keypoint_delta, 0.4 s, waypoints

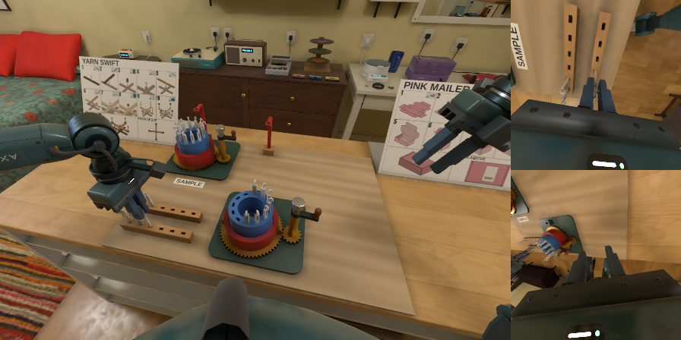R 330 265 307, -39 92 2, 91 38 -15, 34. L -266 408 298, 0 100 0, -26 0 -97, 9. Base. Head -6 43. Camera 509, 0 68 73, 100 0 0

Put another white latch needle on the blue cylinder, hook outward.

R500500499501499501501499501 L517411504491501514506501484 B500500500 E501500
